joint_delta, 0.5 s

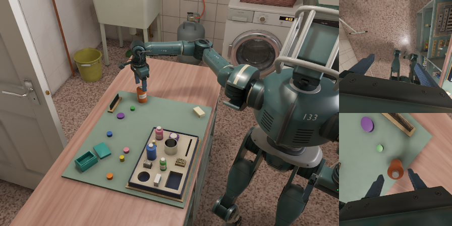R joints 94 126 -87 83 -93 95 -21, 85 -711 112, 0 0 -100, -39 -92 0, 66. L joints 126 52 -96 115 -61 101 -116, 362 206 278, 0 0 -100, 0 -100 0, 110. Torso joints 387. Base. Camera 962 113 1024, -59 -44 -68, -59 81 -1

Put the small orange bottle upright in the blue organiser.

R521503430499494446500477 L502499501498502502499500 T498
